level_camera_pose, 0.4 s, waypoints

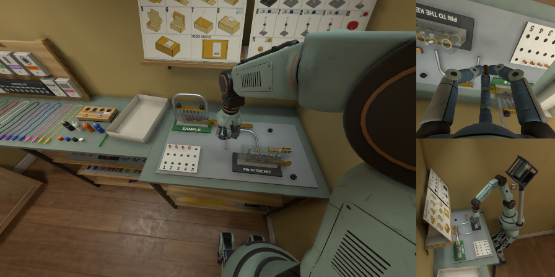R 75 468 368, -1 100 2, -91 -1 41, 7, tips 0 -12 145, 10 6 145, -9 5 145. Base. Camera 665, 0 80 60, 100 0 0
R519617342499600502409499541007t500500500i500500500m500500500 B500500500

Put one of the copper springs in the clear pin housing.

R545612334500600501405500532000t500509495i487493492m513493492
